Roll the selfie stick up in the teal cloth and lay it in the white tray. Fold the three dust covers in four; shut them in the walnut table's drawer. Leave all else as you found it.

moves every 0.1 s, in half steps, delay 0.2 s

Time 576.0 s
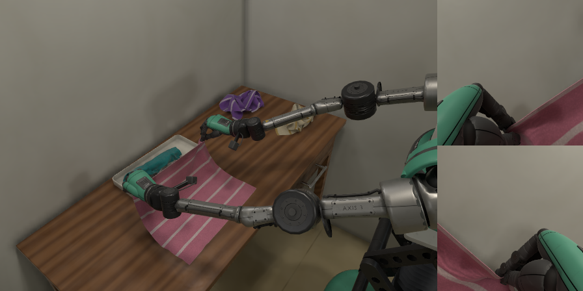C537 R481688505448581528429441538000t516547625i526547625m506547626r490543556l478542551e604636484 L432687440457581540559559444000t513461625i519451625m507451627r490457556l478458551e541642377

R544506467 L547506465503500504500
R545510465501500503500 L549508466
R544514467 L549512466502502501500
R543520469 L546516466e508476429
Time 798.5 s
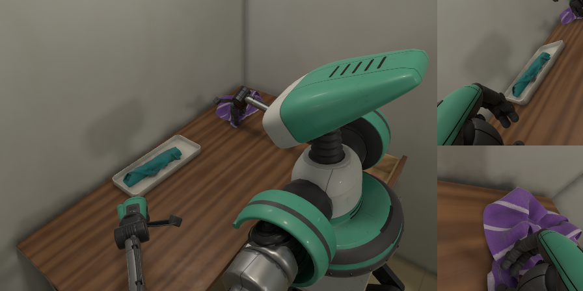C537 R511723587500600501490499599017t515530624i524563625m506563625r491540566l479539560e578680506 L441690413491594533526534410025t515473624i524433625m507433625r490459565l478461560e480640298

R500508500m500501501
hold
R501508498i501501500
Ri501502501
hold
Rm500502501
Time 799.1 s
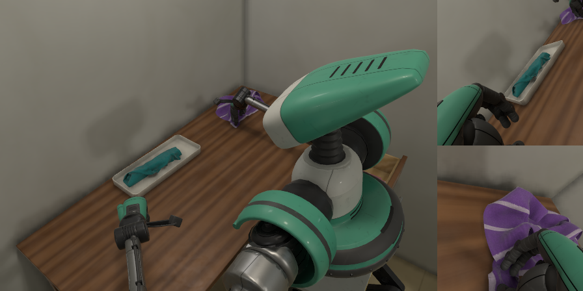C537 R511724587500600502490498599017t515530624i524562625m506563625r491540566l479539560e578681505 L441690413491594533526534410025t515473624i524433625m507433625r490459565l478461560e480640298

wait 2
Rt500503500i500497500m500497500
R500510500t500504500i500495500m500495500
Ri500495500m500495500
R501510498t500504500i500495500m500495500
Rt500503500i500495500m500495500
Rt500503500i500495500m500495500
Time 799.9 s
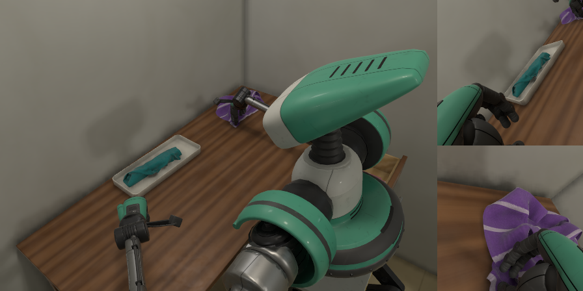C537 R511724587500600502490498599010t515534624i524558625m506559625r491540566l479539560e578681505 L441690413491594533526534410025t515473624i524433625m507433625r490459565l478461560e480640298

Rt500504500i500495500m500495500
Ri500495500m500495500
Rt500504500i500495499m500495500
R501512498t500505500i500496499m500495500
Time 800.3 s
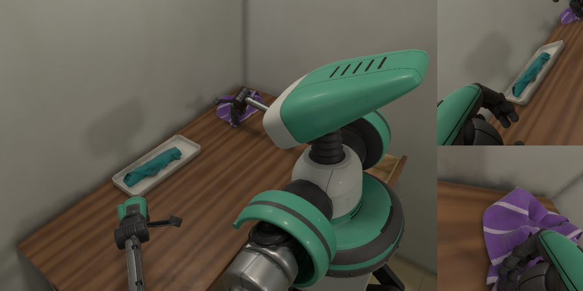C537 R511724587500600502490498599001t515537624i524552625m506553625r491540566l479539560e578681505 L441690413491594533526534410025t515473624i524433625m507433625r490459565l478461560e480640298

Rt500506500m500495500
Rt500508497i499496498m499496498l500500499
R501512498t501520492i497490496m499490495r500501498l500500498
Rt503530486i495485493m498486491r500500497l501500497
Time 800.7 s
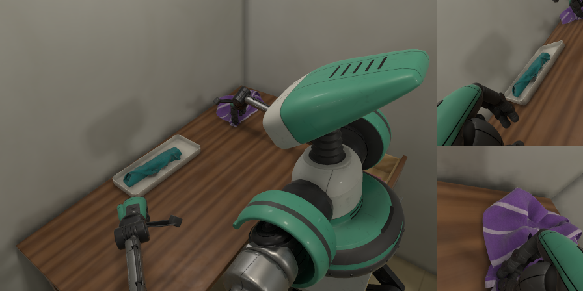C537 R511724587500600502490498599000t515538625i524549625m507550626r491540566l479539560e578680505 L441690413491594533526534410025t515473624i524433625m507433625r490459565l478461560e480640298

R503510499t504530486i494485493m498487492
Rt503526487r500500497l501501497
Rr500500497
Rl500500498
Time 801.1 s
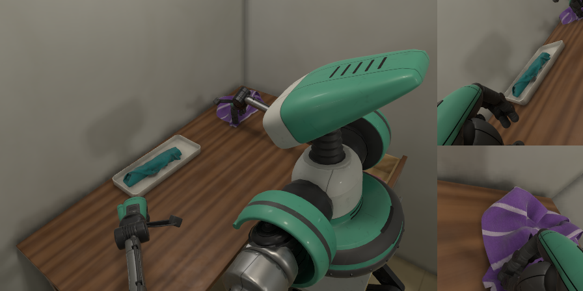C537 R511724587500600502490498599000t514545623i523546624m506547625r491540563l479539557e578681505 L441690413491594533526534410025t515473624i524433625m507433625r490459565l478461560e480640298

Rr499500497l500500498
Rl500500498
R502510501r500501497l500501498
Ri495488494r500501498l500501498
hold
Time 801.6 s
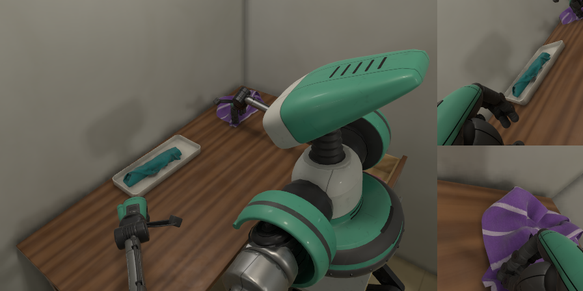C537 R511724587500600502490498599000t515545623i524546624m506547624r490540559l479540553e578681505 L441690413491594533526534410025t515473624i524433625m507433625r490459565l478461560e480640298

Rr500501499l500501499
Rt504524488l500501499
Rr500501499
Rr499501499
Rr499501499
Rr500501499
hold
Rr500501500
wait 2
R502506501
R502500501
R502492501
R502482501
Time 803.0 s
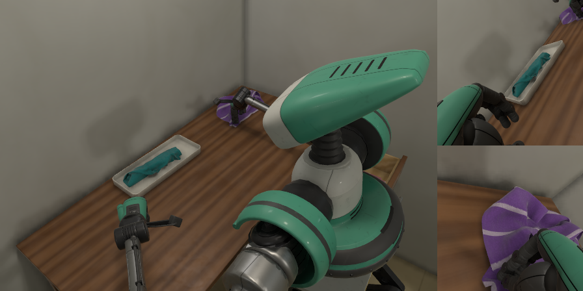C537 R511724587500600501490499599000t515545623i523547624m506547624r490543556l478542551e578680505 L441690413491594533526534410025t515473624i524433625m507433625r490459565l478461560e480640298

R502476501
R500474500502500501500
R500474500
R500474500
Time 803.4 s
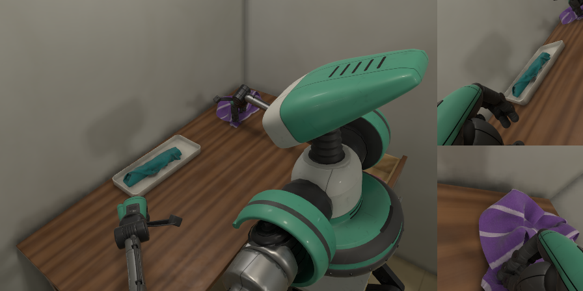C537 R511720587500600501490499599000t515546623i523547625m506547624r490543556l478542551e578680506 L441690413491594533525534410025t515473624i524433625m507433625r490459565l478461560e480640298

R500474500
R500476500t502512496i498496498m500496497r500500501l500500501
R500480500502500501500r500499502
R500484500t502512495l501499502
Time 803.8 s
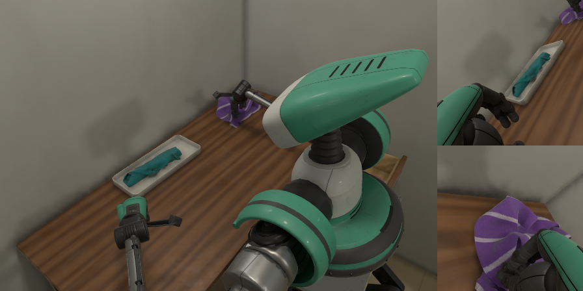C537 R511715587500600502490498599000t515546623i523547625m506547624r490543556l478542551e578679507 L441690413491594533526534410025t515473624i524433625m507433625r490459565l478461560e480640298

R502490501t502508496i499496498m499496498r500501498l500500499
R500494500t501503498i500498499m499498499r500501498l500501498
R500498500t501498499i501500500m499501500
Rr500499501l501499501
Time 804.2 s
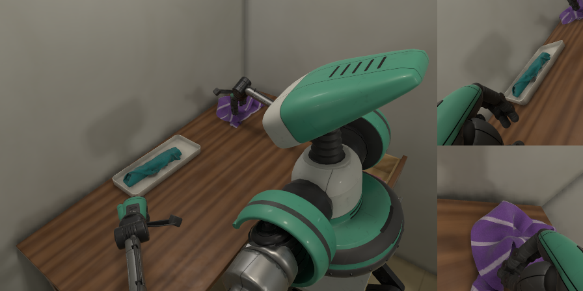C537 R511712587499600503490497599000t515546623i524550625m506549625r490542557l478541552e579678507 L441690413491594533526534410025t515473624i524433625m507433625r490459565l478461560e480640298

Rr500499503l501499503
Rt501500500r500499503l501499503
Rt501500500
R500502500t501493501i500506501m500507501r500500502l501499502
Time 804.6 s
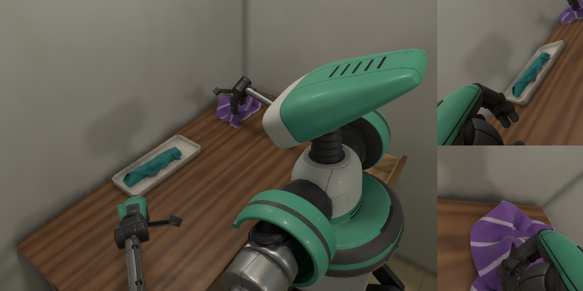C537 R511712587500600503490497599000t516544622i525551626m505550625r490542557l478541552e578678507 L441690413491594533526534410025t515473624i524433625m507433625r490459565l478461560e480640298

Rt501481502i501517502m500518502r500499505l501499504
R499504502498498499500t500473501i501524501m500522501l500500504
R498506503m500521500r499500503l500500503
R498506503i498513498m501512499r500500502
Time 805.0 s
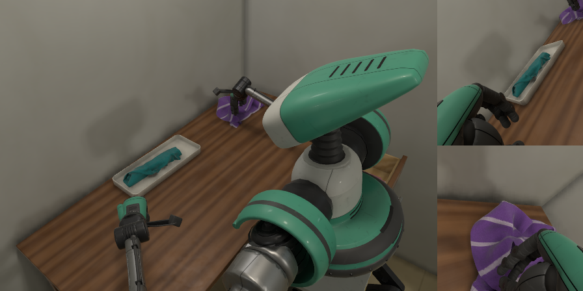C537 R511712587499600503490497599006t516537623i525557627m505557626r490542561l479540555e578678507 L441690413491594533526534410025t515473624i524433625m507433625r490459565l478461560e480640298

R500506504500498500500r500500502l500499501
R500506504498498499500i498503499
R500506504t500500501r500499501l500499501
R499506502498498499500t499501501i500499500r500499501
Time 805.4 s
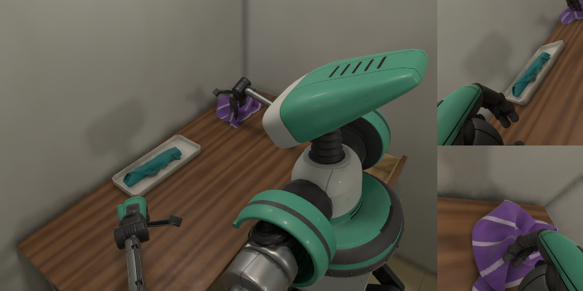C537 R510713588500600502488498599046t516516624i525577626m506577626r490541565l479540558e577678507 L441690413491594533526534410025t515473624i524433625m507433625r490459565l478461560e480640298

R499508502i500499500
R498508503
R500508504499498502500
R501510503
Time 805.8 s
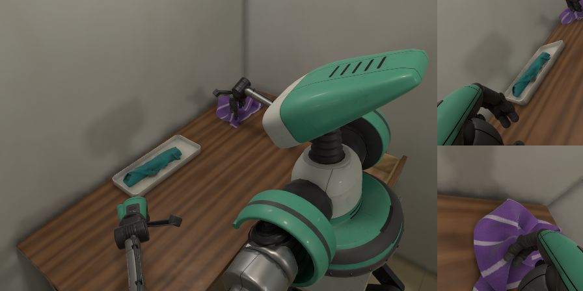C537 R510715589501600500487500599047t515516624i524578625m506578625r490540566l478539559e576677507 L441690413491594533526534410025t515473624i524433625m507433625r490459565l478461560e480640298

R500514500
R500516500498500499500
R500518500
R500518500
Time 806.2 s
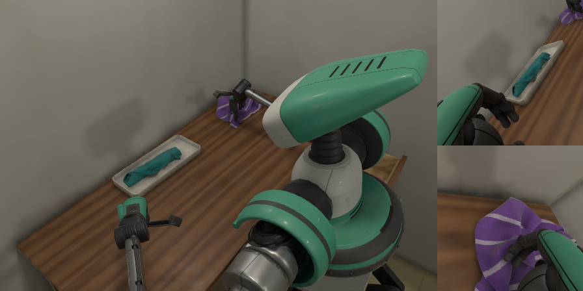C537 R510717589500600500486500599046t515517624i524577625m506578625r490540566l478539559e576678507 L441690413491594533526534410025t515473624i524433625m507433625r490459565l478461560e480640298

R500518500
R500516500
R501514498
R500508500
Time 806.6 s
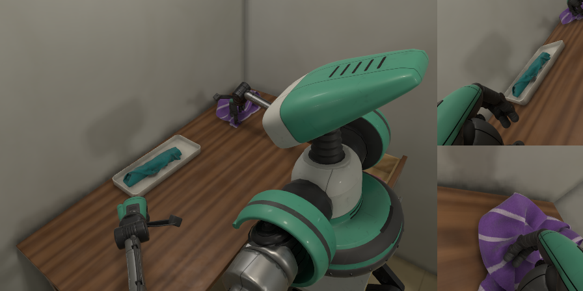C537 R510721589500600499486501599046t515517624i524577625m506578625r490540566l478539559e575678507 L441690413491594533526534410025t515473624i524433625m507433625r490459565l478461560e480640298

R500504500
hold
hold
hold
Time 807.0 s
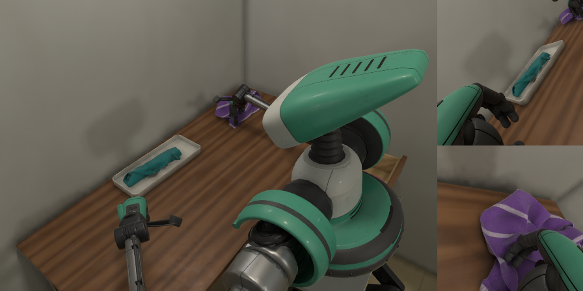C537 R510724589500600499486501599046t515517624i524577625m506578625r490540566l478539559e575679506 L441690413491594533526534410025t515473624i524433625m507433625r490459565l478461560e480640298

hold
R502502501
R500506500
R500508500
hold
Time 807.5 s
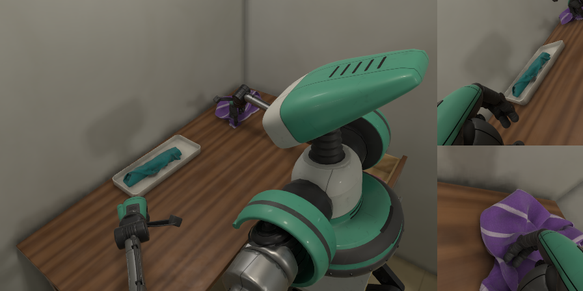C537 R510724589500600499486501599046t515517624i524577625m506578625r490540566l478539559e575679506 L441690413491594533526534410025t515473624i524433625m507433625r490459565l478461560e480640298

R501508498
hold
hold
hold
R500510500
hold
R501508498m501500500
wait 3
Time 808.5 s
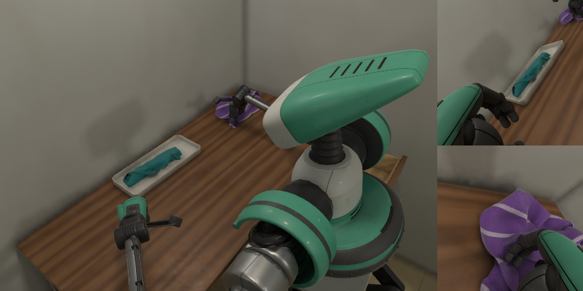C537 R510724589500600500486500599046t515516624i524577625m507577625r490540566l478539559e575679506 L441690413491594533526534410025t515473624i524433625m507433625r490459565l478461560e480640298

R501508498500500500500
hold
R500508500500500500500m499500501
Ri499500500
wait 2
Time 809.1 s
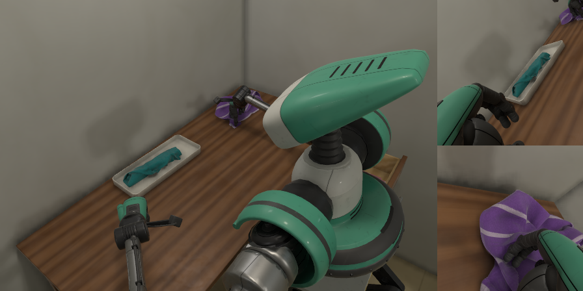C537 R510724589500600501486499599046t515516624i523577625m506577625r490540566l478539559e576679506 L441690413491594533526534410025t515473624i524433625m507433625r490459565l478461560e480640298

hold
Rt500505500i501495500m500495500
hold
R503510499m500495500
Rt500505500i500495500m500495500
R500510500i500495500m500495500
Rt500505500i500495500m500495500
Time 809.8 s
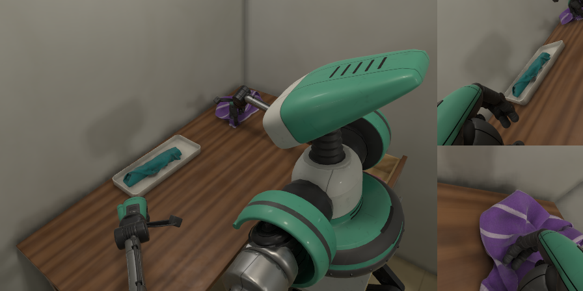C537 R510724589500600501486499599039t515519624i524573625m506573625r490540566l478539559e576679506 L441690413491594533526534410025t515473624i524433625m507433625r490459565l478461560e480640298

Rt500505500i500495500m500495500
Rt501506500i500495500m500495500
Rt501506500i500495500m500495500
Rt501506500i500495500m500495500
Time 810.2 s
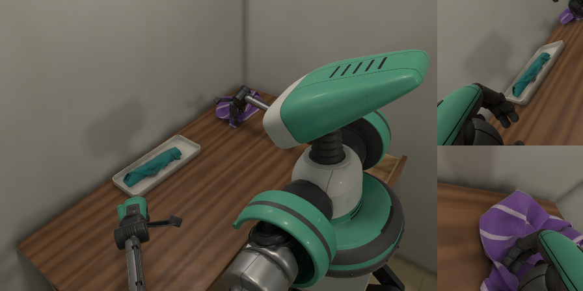C537 R510724589500600501486499599030t514522625i524568625m506567625r490540566l478539559e576679506 L441690413491594533526534410025t515473624i524433625m507433625r490459565l478461560e480640298

Rt500506500i500495500m500495500
Rt500506500i500495500m500495500
Rt500507500i500494500m500494500
R500510500t500507500i500494500m500494500
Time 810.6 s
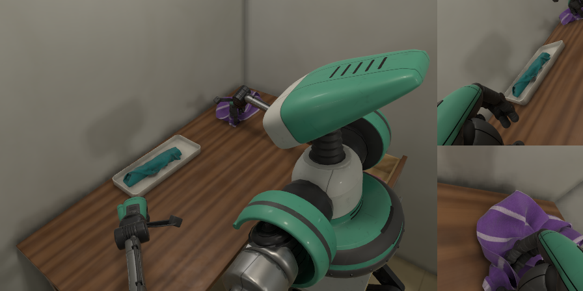C537 R510724589500600501486499599019t515528625i524562626m506561626r490540566l478539559e576679506 L441690413491594533525534410025t515473624i524433625m507433625r490459565l478461560e480640298

Rt501508499i500494499m500494499
Rt501509499i500493499m500494499
Rt501503499m500494499
Ri499494500m500494499
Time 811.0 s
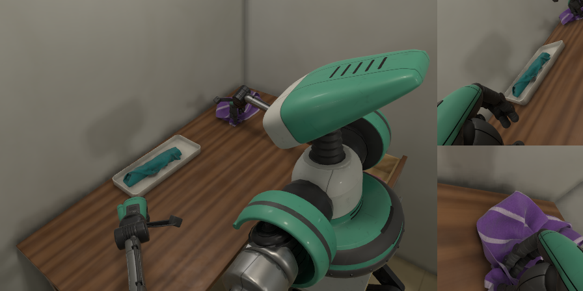C537 R510724589500600501486499599009t514532625i524556626m506555626r490540566l478539559e576679506 L441690413491594533526534410025t515473624i524433625m507433625r490459565l478461560e480640298

R500510500i499494499m500498499
R501510498i499494499
Rt501516496i498495498m499493497r500500499
Rt502526491i496490495m499488494r500500497l501501498
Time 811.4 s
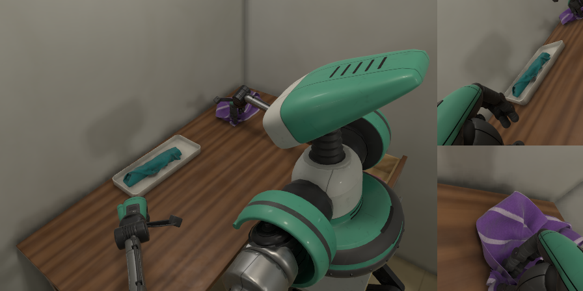C537 R510724589500600501486499599006t515531625i525551626m507553626r490540566l478539559e576679506 L441690413491594533526534410025t515473624i524433625m507433625r490459565l478461560e480640298

Rt504533486i495487493m498484491
Rr500500497l501501497
Rt505532486i498487494r500500497
Rr500500497l500500498
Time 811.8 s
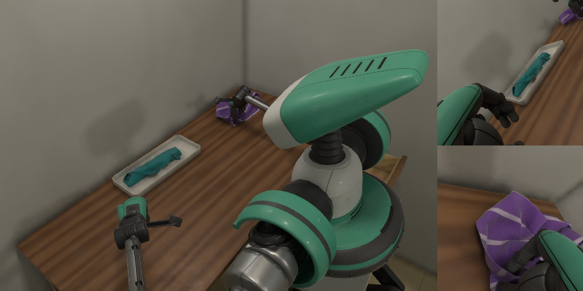C537 R510724589500600501486499599001t514534625i521549625m508551625r490540564l479540558e576679506 L441690413491594533526534410025t515473624i524433625m507433625r490459565l478461560e480640298

Rr500500497l500500498
Rr500500497l500500498
Rl500501498
R502510501t505533486r500501498l500501498
Rr500501498l500501498
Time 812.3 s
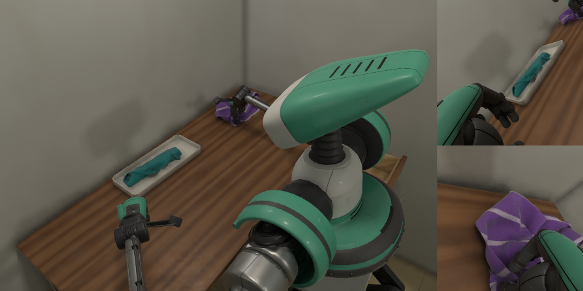C537 R510724589500600501486499599000t513534625i520548625m507550625r490540558l479541553e576679506 L441690413491594533526534410025t515473624i524433625m507433625r490459565l478461560e480640298

hold
Rr499501499l500501499
hold
Rr500501499
Rr500502499
hold
R501510503
hold
Rm498486493
hold
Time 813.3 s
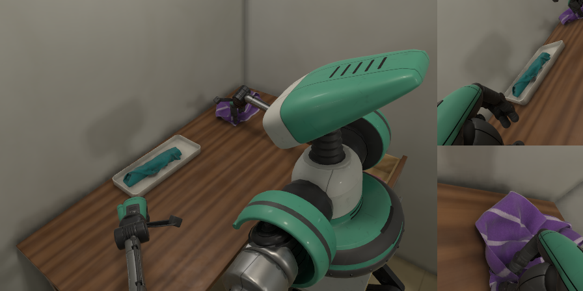C537 R510724589500600501486499599000t513534625i520548625m507550625r490543556l478542551e575679506 L441690413491594533526534410025t515473624i524433625m507433625r490459565l478461560e480640298

hold
Rm499486492
hold
hold
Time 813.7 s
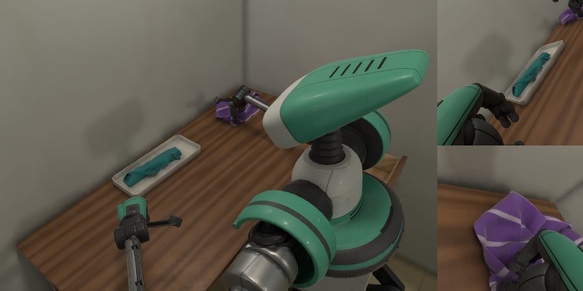C537 R510724590500600501486499599000t513534625i520548625m505549625r490543556l478542551e575679506 L441690413491594533526534410025t515473624i524433625m507433625r490459565l478461560e480640298

Ri499487494
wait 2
R500506500
R500500500
R500492500500500500500
R500482500
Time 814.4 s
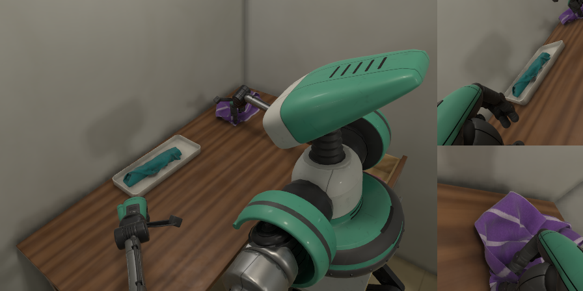C537 R510723590500600501486499599000t513534625i521547625m507549625r490543556l478542551e575679506 L441690413491594533526534410025t515473624i524433625m507433625r490459565l478461560e480640298

R500476500
R500474500502500501500
R500474500
R501476498
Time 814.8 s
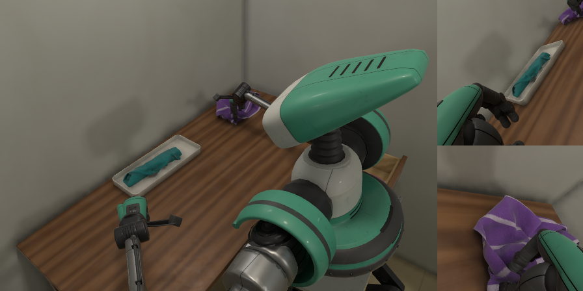C537 R510720590500600501486499599000t513534625i521547624m507549625r490543556l478542551e576678506 L441690413491594533525534410025t515473624i524433625m507433625r490459565l478461560e480640298

R500474500
R500476500502500501500
R500480500
R500484500
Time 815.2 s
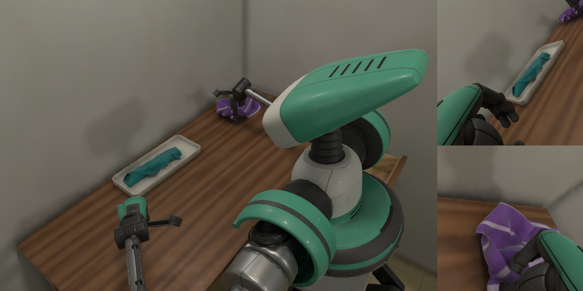C537 R510714590500600502486498599000t513534625i521547624m507549625r490543556l478542551e576678507 L441690413491594533526534410025t515473624i524433625m507433625r490459565l478461560e480640298

R500488500
R500494500
hold
hold
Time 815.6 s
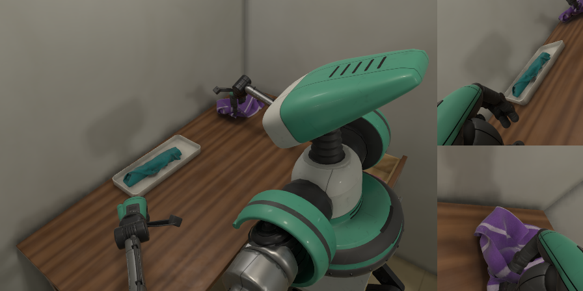C537 R510711590499600503486497599000t513534625i521547624m507549625r490543556l478542551e577677508 L441690413491594533526534410025t515473624i524433625m507433625r490459565l478461560e480640298

hold
R502486497503498499500
R503468495504494500500
R505450491506492501500
R504440489508490502500
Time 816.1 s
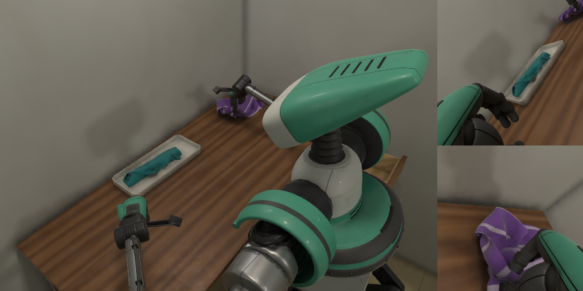C537 R510710589500600503486497599000t513534625i521547624m507549625r490543556l478542551e577677508 L441690413491594533526534410025t515473624i524433625m507433625r490459565l478461560e480640298

R503432486508488502500
R503426486508488502500
R505426487508488502500
R505428487510486503500
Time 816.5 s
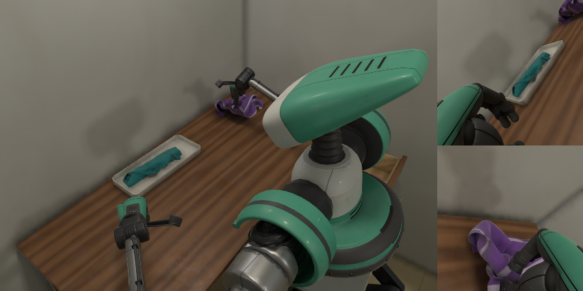C537 R511698587498600509479490597000t513534625i521547624m507549625r490543556l478542551e582676509 L441690413491594533526534410025t515473624i524433625m507433625r490459565l478461560e480640298

R506428485510486503500
R504428481507486504500e519482511
R503428479507486504500
R501432473509486505500
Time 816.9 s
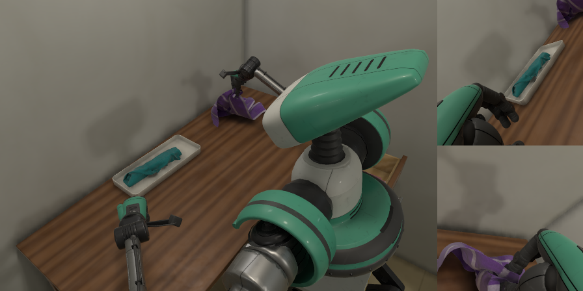C537 R511682584495599516469483594000t513534625i521547624m507549625r490543556l478542551e586674511 L441690413491594533526534410025t515473624i524433625m507433625r490459565l478461560e480640298

R499434469509484505500
R499434465509484505500
R499434465508484507500
R497436464508484507500
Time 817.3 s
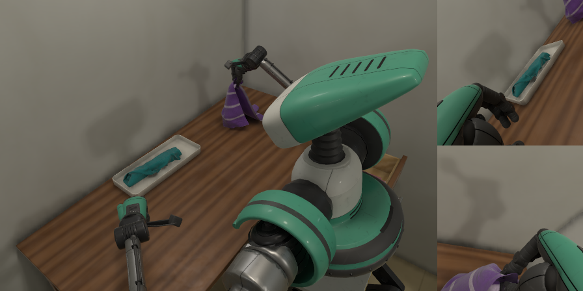C537 R511667579489597522460476588000t513534625i521547624m507549625r490543556l478542551e590671512 L441690413491594533526534410025t515473624i524433625m507433625r490459565l478461560e480640298

R498436462508484507500
R500434463508484507500
R500434463508484507500
R498434462508484507500
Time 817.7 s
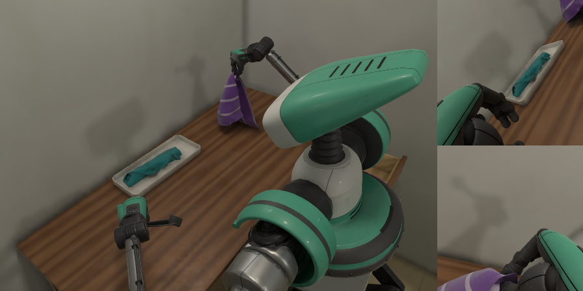C537 R511652571482595527451468581000t513534625i521547624m507549625r490543556l478542551e592669513 L441690413491594533526534410025t515473624i524433625m507433625r490459565l478461560e480640298

R497436464509484505500
R497436464509484505500
R497436461508482507500
R495438460506482506500
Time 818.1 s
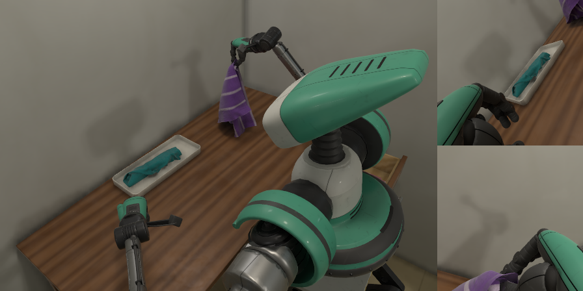C537 R510638563475592531443460572000t513534625i521547624m507549625r490543556l478542551e591666514 L441690413491594533526534410025t515473624i524433625m507433625r490459565l478461560e480640298

R490444457506482506500
R483452453505482507500
R476458450505480507500
R473464446505478507500
